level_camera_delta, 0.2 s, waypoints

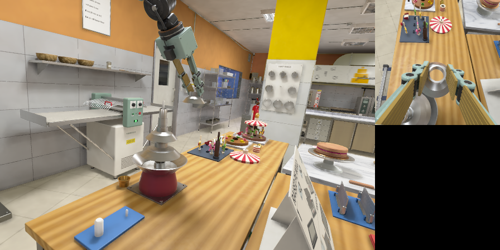R 31 19 870, 41 78 47, 76 -1 -65, 40. Camera 1344, 2 20 98, 100 -9 0

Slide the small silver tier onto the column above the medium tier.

R449481490500499502489
